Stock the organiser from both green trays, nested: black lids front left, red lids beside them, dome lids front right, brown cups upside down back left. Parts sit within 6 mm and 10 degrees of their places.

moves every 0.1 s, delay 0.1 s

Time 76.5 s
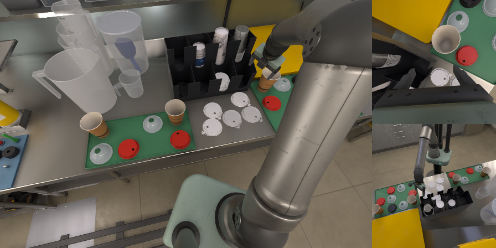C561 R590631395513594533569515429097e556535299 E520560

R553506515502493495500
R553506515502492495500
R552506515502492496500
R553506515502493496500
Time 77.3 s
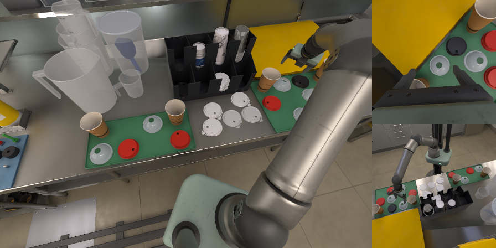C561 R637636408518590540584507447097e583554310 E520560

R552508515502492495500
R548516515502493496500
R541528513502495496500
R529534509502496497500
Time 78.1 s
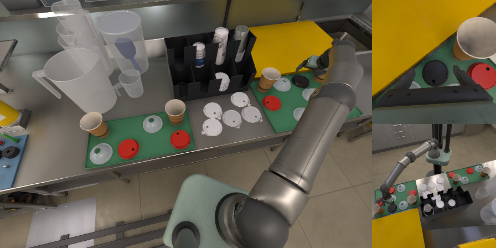C561 R668654416519587546592500461097e603590318 E520560

hold
R499500500
hold
hold
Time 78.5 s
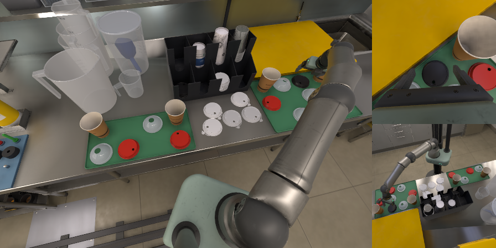C561 R668654416520587546592500460097e603590318 E520560

R500509499500500500506
R500518498
R500523498
R500521499
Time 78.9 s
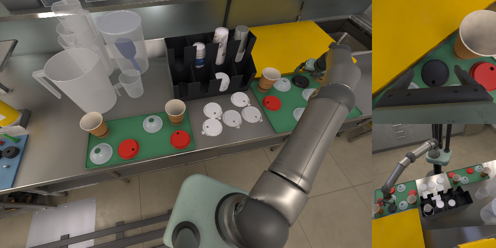C561 R668658416520587546592500460103e603591318 E520560

R500519500
R500515500
R500508500
hold
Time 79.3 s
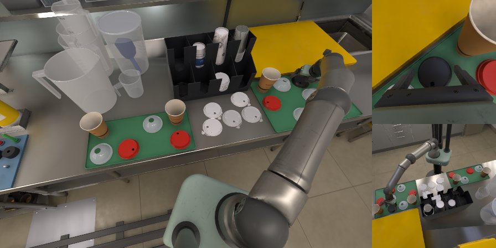C561 R668666416520587546592500460103e604595318 E520560

R500500500
hold
R500500500500500500486
hold
hold
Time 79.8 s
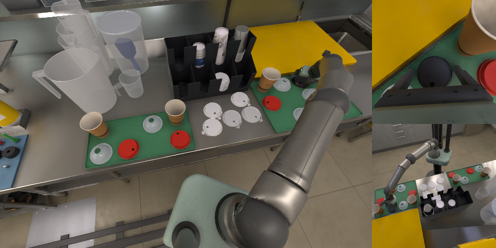C561 R668667416520587546592500460099e604595319 E520560

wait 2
R500499500500500500495
R500495500
R499483499
R498473497
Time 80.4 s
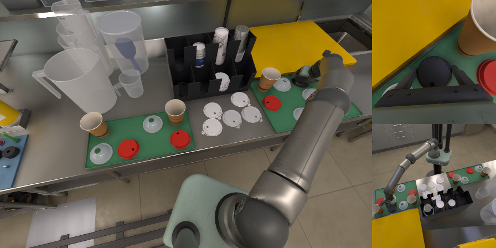C561 R668666416520587546592500460093e604594318 E520560

R493471490
R486477481
R478485470
R472495462
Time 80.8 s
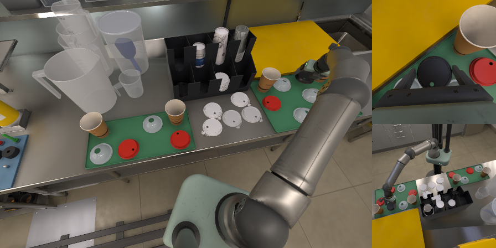C561 R665655411520586546592500460093e601579314 E520560

R469500458
R468502458
R471506461
R475512467
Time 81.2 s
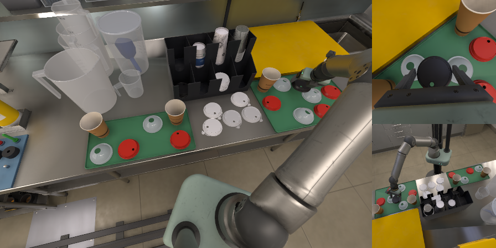C561 R652653394520586546592500460093e596556303 E520560

R483522478
R491528488
R496526495
R499518498
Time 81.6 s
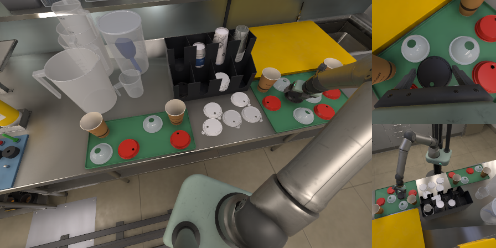C561 R644662384520587546592500460093e595552299 E520560

R500509500
hold
hold
hold
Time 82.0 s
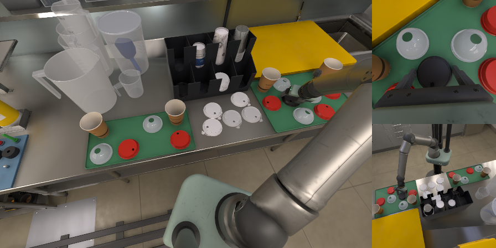C561 R643667384520587546592500460093e597554300 E520560

R500500500500500500510
hold
hold
hold
R500500500499499500500
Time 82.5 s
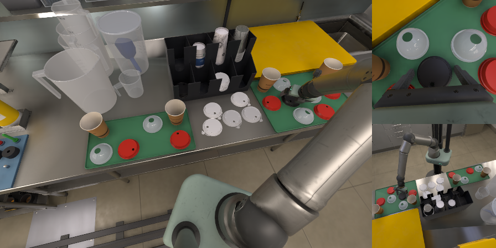C561 R643667384520587546592500460103e597554300 E520560

R500500500495496502500
R499500500489494504500
R499500499483491506500
R499500499480489507500
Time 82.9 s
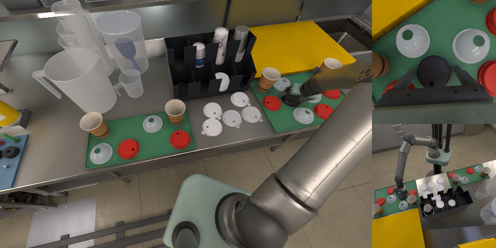C561 R643667384513592537594500467103e597556302 E520560

R501501497480488508500
R500502497481488509500
R501501496484491508500
R500501496488493506500
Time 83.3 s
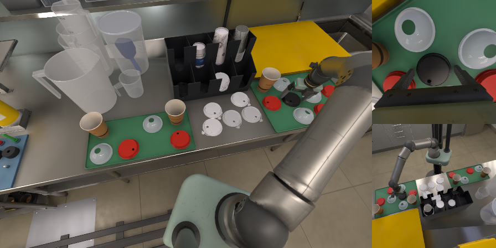C561 R643667382496599510599505484103e599567309 E520560

R500500498493496503500
R500501500
hold
hold
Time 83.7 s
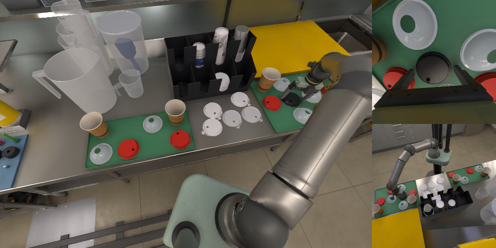C561 R643667382492600501599508488103e600574313 E520560

R500500500500500500480
hold
hold
hold
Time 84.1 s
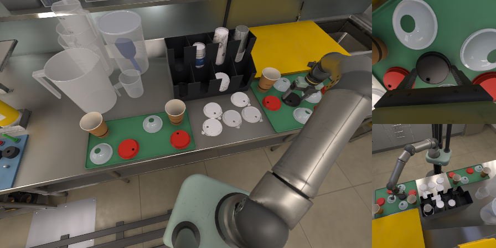C561 R643667382492600501599508488088e600574313 E520560

hold
R500499500500500500494
R500496500
R500486500
R500474500
R499460500
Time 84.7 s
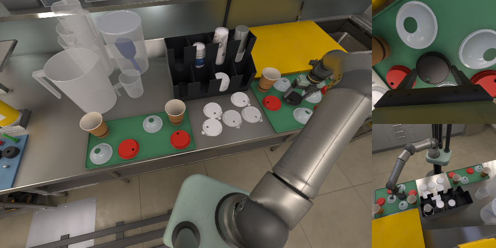C561 R643663382492600501599508488088e600573312 E520560

R497451500500501500500
R489450500501503500500
R479456499501505501500
R466466498501508502500
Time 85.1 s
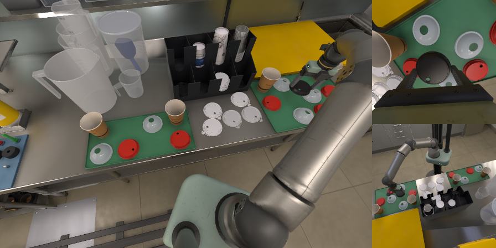C561 R640642382492600502598508485088e596563309 E520560

R456477498501511502500
R448487498501513502500
R446493497502514503500
R445495498502514503500
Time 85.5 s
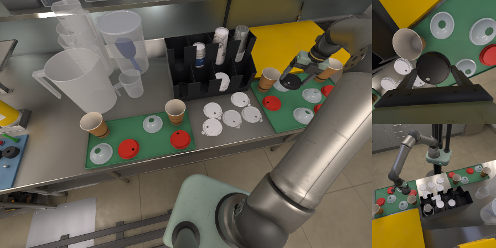C561 R620634381490599506594511468088e585549303 E520560

R445495498502513503500
R444496498502513503500
R445496497502514502500
R445495498502514502500
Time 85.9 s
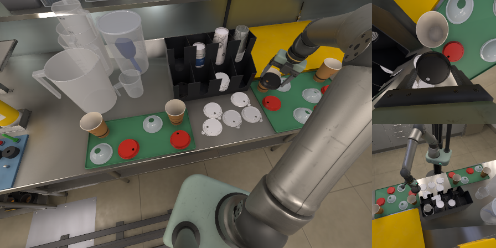C561 R596632380488599512585516449088e573538298 E520560

R444495498502513503500
R445496497502513503500
R445496498502514502500
R445495498502514502500
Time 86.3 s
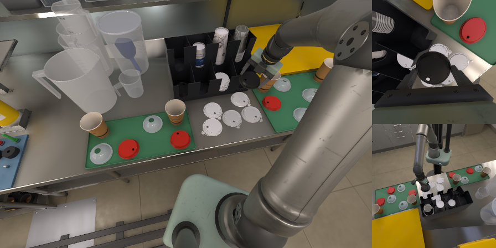C561 R571630380488598517572520433088e561531292 E520560

R445495498502513503500
R446496497502513503500
R445496497502514503500
R445495498502514502500
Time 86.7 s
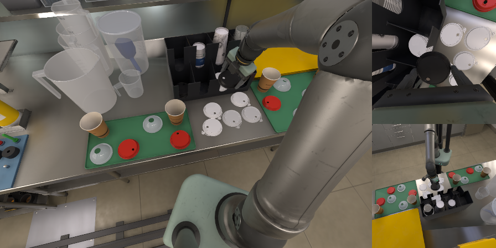C561 R547628379489597523555525421088e550527287 E520560

R446495498502513502500
R445496498502513503500
R445496498502514503500
R446496500502514502500
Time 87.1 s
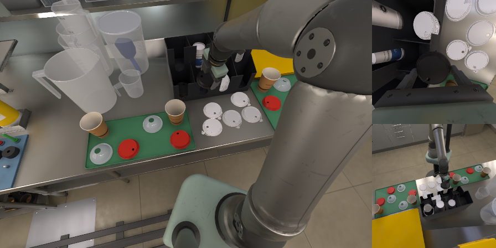C561 R522626378491596528537529412088e541525284 E520560

R450496504502513502500
R457499514501510502500
R467502524501507501500
R479504530501504501500
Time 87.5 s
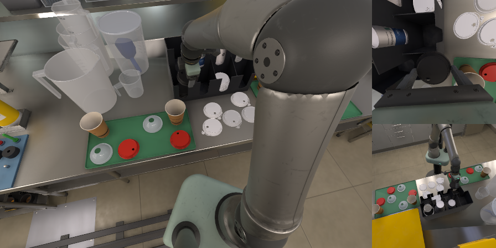C561 R502625383494595531520532407088e531527286 E520560

R488503529
R496502518
hold
R500499500
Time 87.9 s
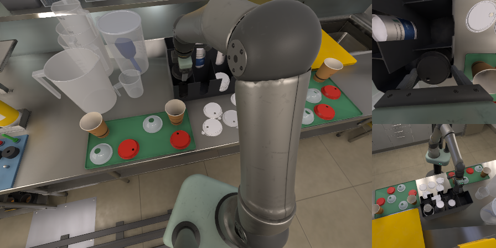C561 R498626392494595532518532407088e526533295 E520560

hold
R500501501499500500500
R500505502496500499500
R499511504492500498500
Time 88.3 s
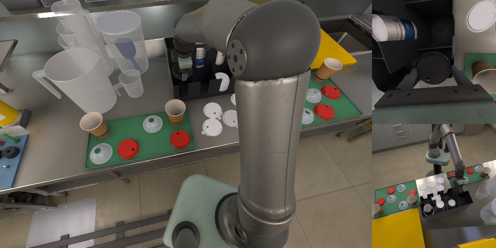C561 R498626393494595531518532407088e526533296 E520560

R499520504492500498500
R499528502494500499500
R500535500
R500539500
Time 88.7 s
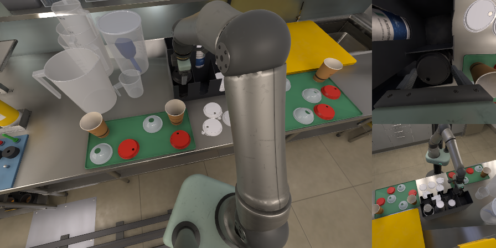C561 R497636394496598521518521404088e524539303 E520560

R500537499
R500532499
R501526499
R501520499
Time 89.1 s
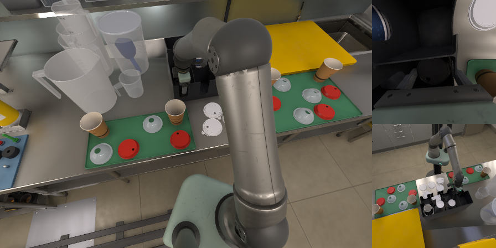C561 R497652394496598521518521404087e522544309 E520560

R500512500
hold
hold
hold
R500500500500500500510
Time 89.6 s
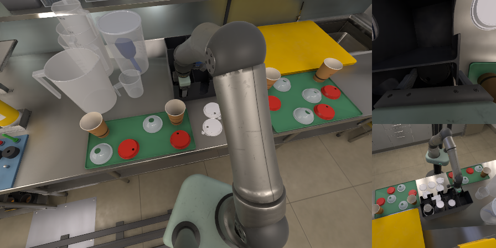C561 R497656394496598521518521404088e522546311 E520560

hold
hold
hold
R500497499
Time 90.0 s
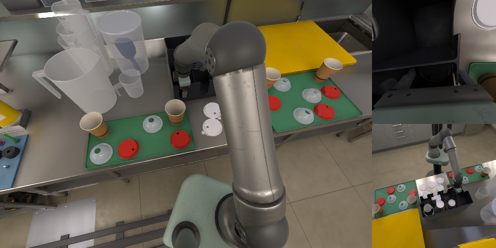C561 R497656394496598521518521404098e522546311 E520560

R501486497
R501472494
R502460491
R502454489
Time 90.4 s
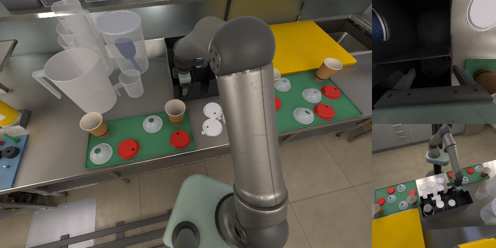C561 R498647392496598521518522404098e523543307 E520560

R503454484499498499500
R504458478499495499500
R505467468498490499500
R506477458498486499500
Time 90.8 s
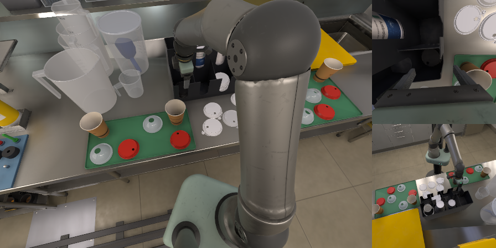C561 R499628383495598520524521405098e526533295 E520560

R504487453497484498500
R501494453497484498500
R498500454497483498500
R497504454497483498500
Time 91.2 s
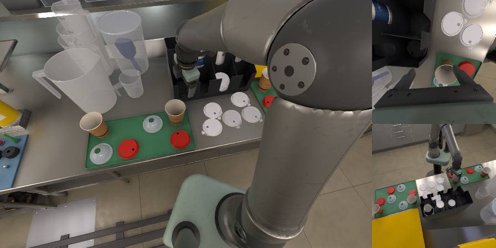C561 R500623363494599516546517413098e532525280 E520560

R495506454497483498500
R493509455497483498500
R493511455497483498500
R494514456497483499500
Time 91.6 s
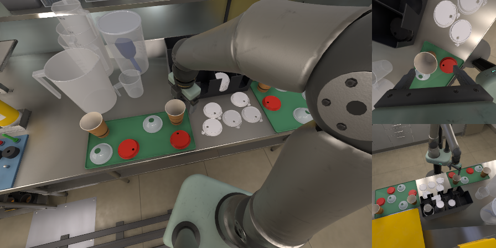C561 R497626343493599510568512428098e535521269 E520560

R495524461497485499500
R496534468497488499500
R497543480498492499500
R499545490
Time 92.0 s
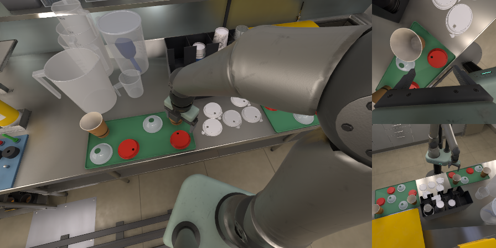C561 R495638327493600505582508443098e535520265 E520560

R500540496
R500530499500500500500
R500516500
hold
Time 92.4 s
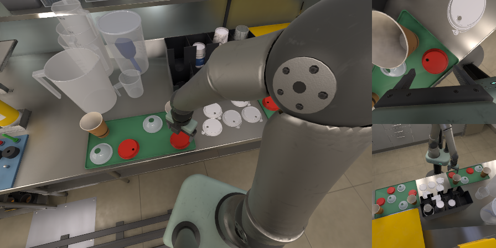C561 R495654326494600504583508445098e530524276 E520560

R500500500
hold
hold
hold
R500509500500499500500
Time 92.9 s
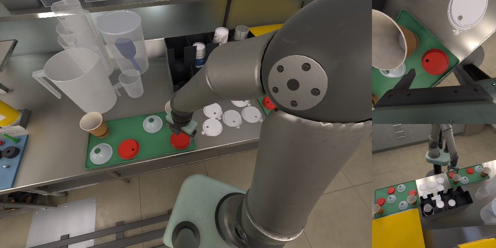C561 R495654326493600505583508444098e530524278 E520560

R501518499
R501522499
R501521499
R500519500
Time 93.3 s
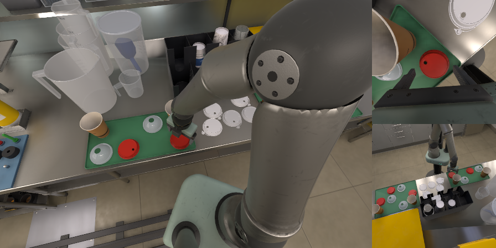C561 R495661325493600505583508445098e527526282 E520560

R500515500
R500508500
hold
hold
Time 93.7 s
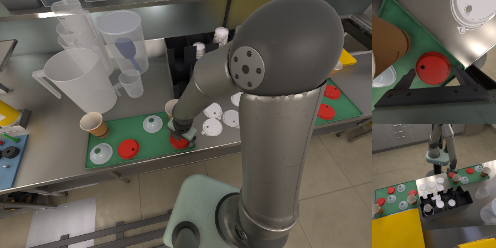C561 R495667325493600505583508445098e525529288 E520560

R500500500500500500486
R500500500
hold
hold
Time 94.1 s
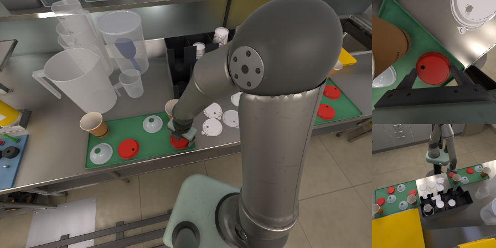C561 R495667325493600505583508445088e525529288 E520560

hold
R500498500500500500494
R500495500
R500487500
R500477500
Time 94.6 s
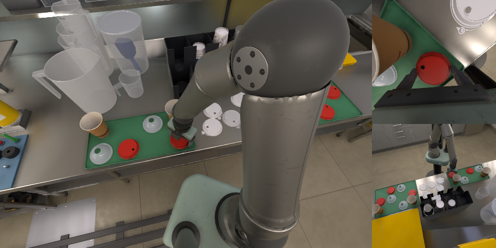C561 R495665325493600505583508445088e525529287 E520560

R500464500
R501455502
R503452508500502500500
R506454515500505500500
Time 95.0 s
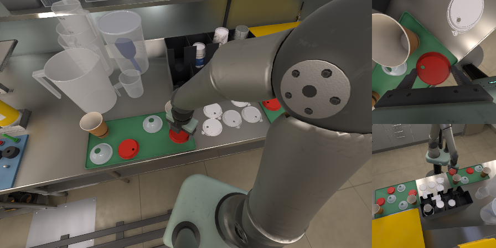C561 R495649326493600505583508445088e531523275 E520560

R511463526501510501500
R515472536502513502500
R519482544502515502500
R520489547502516501500
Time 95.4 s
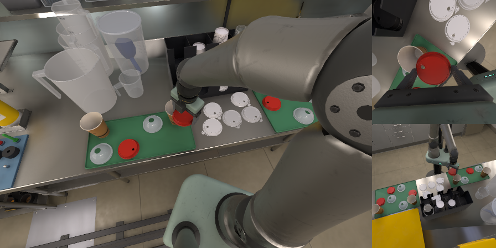C561 R501633339492599508573511433088e536520268 E520560

R521492548503517501500
R521492548504517502500
R521492548504517502500
R521493549503517502500
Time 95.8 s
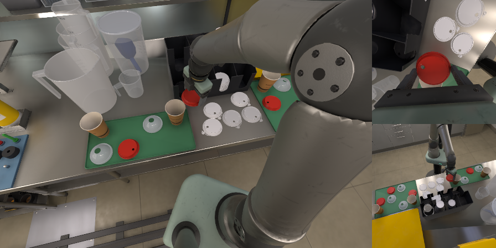C561 R510629360493599514553516417088e536523277 E520560

R520493549503517502500
R520493548503516501500
R520493547503516501500
R517495546503514502500
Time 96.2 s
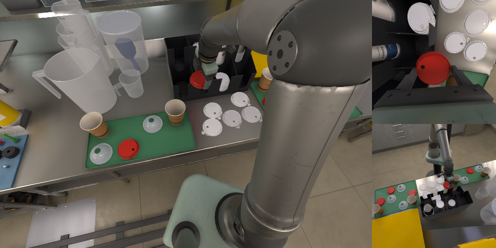C561 R520626381495598519530520407088e536528288 E520560

R509499539502509501500
R501502530501504500500
R498502516
R500501505
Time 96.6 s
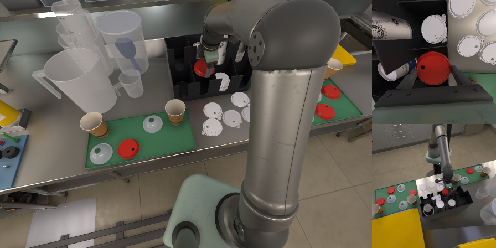C561 R523626397496598521519522404088e535534300 E520560

R500500500501500500500
hold
hold
R500508503
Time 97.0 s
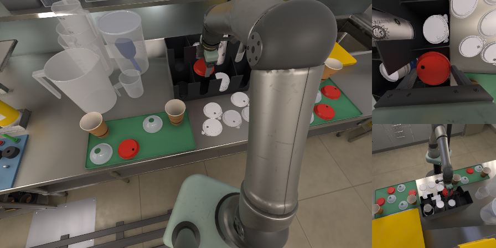C561 R523626397496597522518523404088e535535300 E520560

R499517507
R499526506
R500531502
R500536499
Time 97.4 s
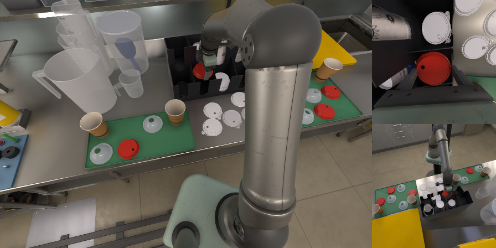C561 R523635399496597522519522404088e534538304 E520560

R500538499
R500533499
R501528499
R501523499
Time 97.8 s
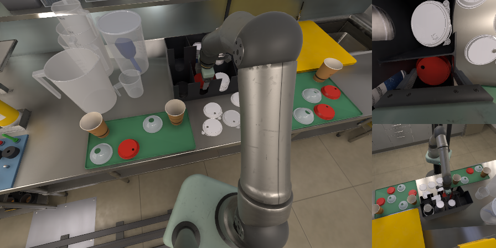C561 R523650399496597522518523404088e533543310 E520560

R500519499
R500510500
R500503500
hold
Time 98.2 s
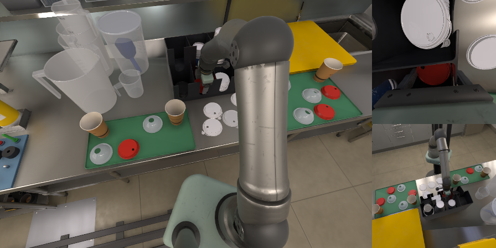C561 R523656398496597522519523404088e533546313 E520560

hold
R500499500500500500510
hold
R500497500
R500485497
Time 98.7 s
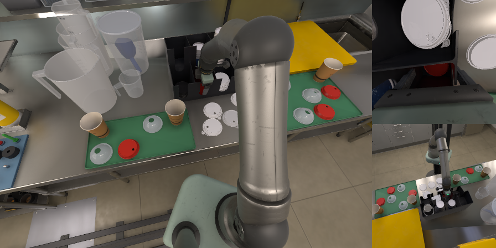C561 R523656398496597522519523404098e533545313 E520560

R501470494
R502458490
R503452488
R504452482499498500500
